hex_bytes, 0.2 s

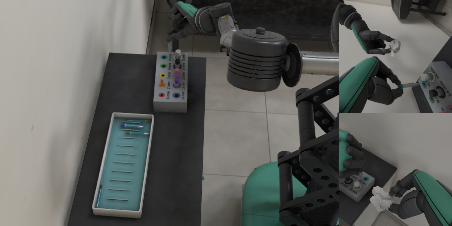R 31 840 1147, 4 93 -36, -99 -1 -13, 8, tips 11 29 125, 25 53 126, 6 52 128, -10 43 56, -22 42 51. L 5 832 1023, -70 71 7, -2 8 -100, 0, tips 16 -35 124, 18 -54 126, 6 -45 63, -10 -43 56, -22 -42 51. Base. Camera 960, 0 75 66, 100 0 0

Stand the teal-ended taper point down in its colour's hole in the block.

800800800800800800FFF80080080080080080080080080080080080080080080085F7FD86280A7F680AFFF800800800800800800800800800800800800800800800800800800
